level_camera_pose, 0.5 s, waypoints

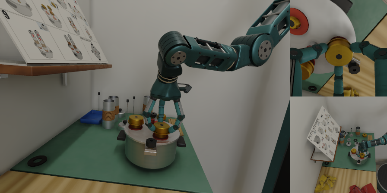R 67 195 447, -1 100 0, -3 0 -100, 48, tips 0 -32 152, 29 17 152, -27 16 152. Base. Camera 341, 2 22 97, 100 -7 0
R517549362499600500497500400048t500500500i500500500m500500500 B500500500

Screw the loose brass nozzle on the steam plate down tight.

R517549361500600500504500400055t500496500i503501500m498501500
